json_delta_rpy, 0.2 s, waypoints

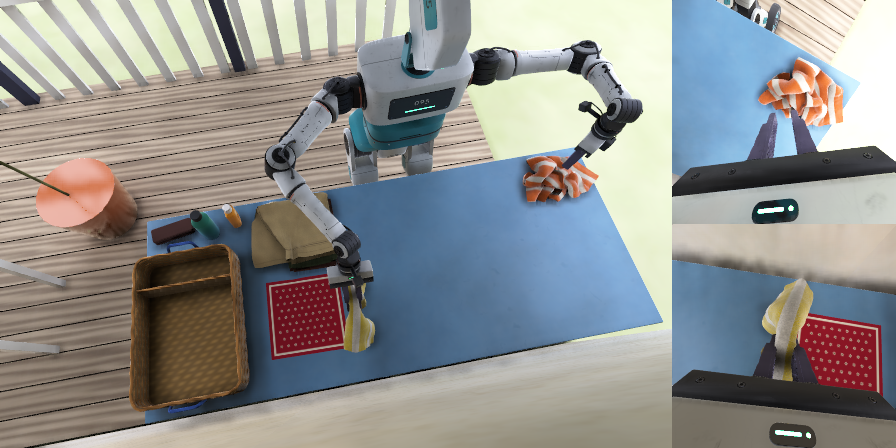R 663 -334 111, 50 -3 -87, -5 -100 0, 22. L 378 470 208, 0 0 -100, -53 85 0, 27. Base. Camera 850 -400 1296, -37 6 -93, 22 98 -3

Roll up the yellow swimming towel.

{"right": {"position": {"x": 4.1, "y": 10.4, "z": -10.0}, "rotation": {"roll": 0.0, "pitch": 0.0, "yaw": -0.2}, "grip": 0.15}}
